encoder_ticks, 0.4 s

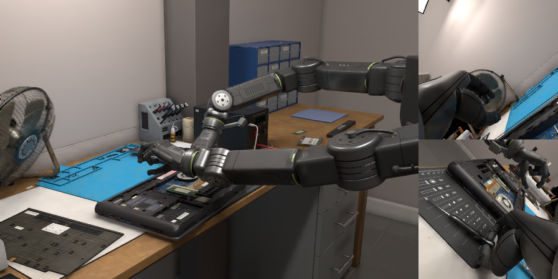R joints 87 63 -102 77 123 -49 -55, 564 -352 4, 0 0 -100, 60 80 0, 2, tips 15 28 90, 16 48 91, 5 38 53, -9 36 47, -18 35 42. L joints 73 -13 -90 30 -60 -18 137, 734 -187 87, 69 -42 -59, -48 35 -80, 23, tips 13 -22 105, 20 -57 106, 5 -57 105, -8 -34 55, -18 -33 50. Torso joints 565. Camera 730 846 450, -14 -95 -28, -99 14 0
3037,2769,884,2923,3444,1488,1425,2,15,28,90,16,48,91,5,38,53,-9,36,47,-18,35,42,2877,1897,1021,2390,1363,1847,3611,23,13,-22,105,20,-57,106,5,-57,105,-8,-34,55,-18,-33,50,565

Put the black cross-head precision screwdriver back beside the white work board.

3030,2767,886,2920,3445,1493,1421,0,17,38,85,18,38,85,5,38,53,-9,36,47,-18,34,43,2877,1896,1021,2388,1360,1848,3614,23,13,-22,105,20,-57,106,5,-56,105,-8,-35,55,-18,-33,50,565
